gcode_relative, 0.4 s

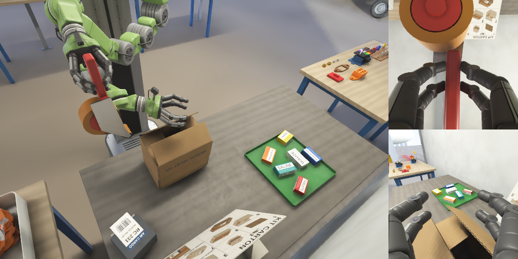R 634 43 324, 53 83 -17, 84 -54 0, 76, tips 18 -46 147, 18 46 147, -18 46 147, -18 -46 147. L 632 -231 540, 88 2 -47, -1 100 3, 15, tips 19 15 146, 18 -16 146, -18 -16 146, -18 15 146. Base. Camera 1169 -293 910, -55 40 -73, 53 84 7

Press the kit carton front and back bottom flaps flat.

T1 G91 G1 X2.4 Y3.4 Z-1.2 A0.0 B0.0 C0.0 S76.5
T2 G91 G1 X3.1 Y3.9 Z-11.0 A0.0 B0.0 C0.0 S0.2
M100 (base) -0.2 -0.5 0.0
